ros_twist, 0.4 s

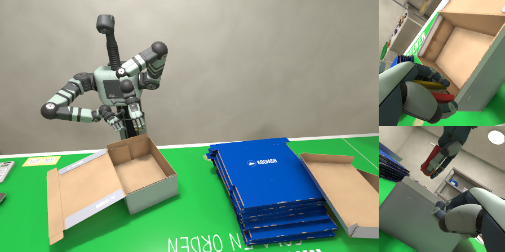R 437 88 119, 47 50 -73, 72 26 64, 0, tips 29 55 86, 18 36 54, 4 34 54, -8 31 50. L 484 175 183, -7 8 -99, -94 -35 4, 28, tips 12 -24 103, 20 -61 105, 3 -68 105, -13 -60 102. Base. Camera 1438 394 766, -85 4 -53, 5 100 -1

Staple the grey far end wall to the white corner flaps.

right_twist: {linear: {x: 0.004, y: -0.012, z: -0.001}, angular: {x: 0.00, y: 0.00, z: 0.00}}
right_gripper: {position: 0.000}
right_thumb: {thumb_x: 0.000, thumb_y: 0.000, thumb_z: 0.000}
right_index: {index_x: 0.000, index_y: 0.000, index_z: 0.000}
right_middle: {middle_x: 0.000, middle_y: 0.000, middle_z: 0.000}
right_ring: {ring_x: 0.000, ring_y: 0.000, ring_z: 0.000}
left_twist: {linear: {x: 0.005, y: -0.013, z: 0.000}, angular: {x: 0.00, y: 0.00, z: 0.00}}
left_gripper: {position: 0.012}
left_thumb: {thumb_x: 0.000, thumb_y: 0.000, thumb_z: 0.000}
left_index: {index_x: 0.000, index_y: 0.000, index_z: 0.000}
left_middle: {middle_x: 0.002, middle_y: 0.003, middle_z: -0.001}
left_ring: {ring_x: 0.002, ring_y: 0.004, ring_z: 0.000}
cmd_vel: {linear: {x: 0.085, y: -0.177}, angular: {z: 0.285}}
